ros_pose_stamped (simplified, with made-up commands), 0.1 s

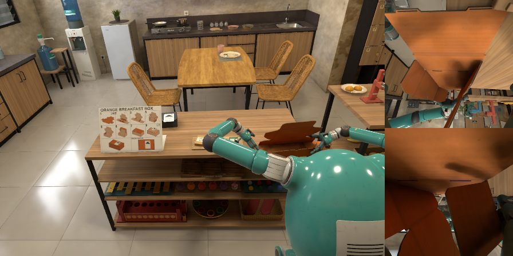R 541 -91 847, -4 92 -38, -99 -8 -7, 126, tips 0 -98 129, 12 80 144, -12 82 142. L 538 212 861, 0 -71 -70, 100 1 -1, 126, tips 0 97 130, 12 -96 133, -12 -96 132. Base. Camera -726 520 1813, 84 6 -54, 3 -100 -6
right_pose: {position: {x: 0.5407, y: -0.0907, z: 0.8473}, orientation: {x: -0.621, y: 0.551, z: 0.390, w: 0.399}}
right_gripper: {position: 0.1261}
right_thumb: {thumb_x: 0.0000, thumb_y: -0.0977, thumb_z: 0.1292}
right_index: {index_x: 0.0115, index_y: 0.0805, index_z: 0.1436}
right_middle: {middle_x: -0.0115, middle_y: 0.0821, middle_z: 0.1425}
left_pose: {position: {x: 0.5376, y: 0.2116, z: 0.8605}, orientation: {x: 0.649, y: 0.655, z: -0.274, w: 0.272}}
left_gripper: {position: 0.1261}
left_thumb: {thumb_x: 0.0000, thumb_y: 0.0968, thumb_z: 0.1300}
left_index: {index_x: 0.0115, index_y: -0.0960, index_z: 0.1328}
left_middle: {middle_x: -0.0115, middle_y: -0.0963, middle_z: 0.1324}
base: {forward: 0.0000, left: 0.0000, turn_left: 0.000}

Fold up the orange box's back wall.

right_pose: {position: {x: 0.5428, y: -0.0915, z: 0.8464}, orientation: {x: -0.619, y: 0.551, z: 0.391, w: 0.399}}
right_thumb: {thumb_x: 0.0000, thumb_y: -0.0907, thumb_z: 0.1352}
right_index: {index_x: 0.0115, index_y: 0.0800, index_z: 0.1438}
right_middle: {middle_x: -0.0115, middle_y: 0.0794, middle_z: 0.1437}
left_pose: {position: {x: 0.5377, y: 0.2116, z: 0.8603}, orientation: {x: 0.649, y: 0.656, z: -0.274, w: 0.272}}
left_thumb: {thumb_x: 0.0000, thumb_y: 0.0966, thumb_z: 0.1304}
left_index: {index_x: 0.0115, index_y: -0.0964, index_z: 0.1326}
left_middle: {middle_x: -0.0115, middle_y: -0.0964, middle_z: 0.1327}
base: {forward: -0.0001, left: -0.0001, turn_left: 0.000}
